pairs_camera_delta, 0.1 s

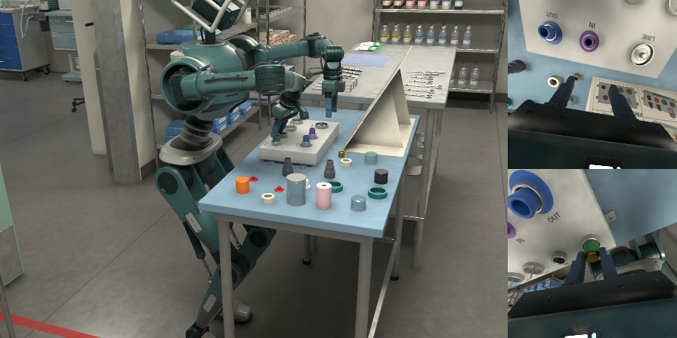R 82 -129 1937, -29 77 58, -60 32 -73, 27. L 281 -210 1972, 2 93 38, 38 -36 85, 63. Base. Camera 728, -3 -92 -38

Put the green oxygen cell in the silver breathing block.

R: position x=+0 y=+5 z=+2 grip=-5 | base forward=+0 left=+0 turn_left=+0.0
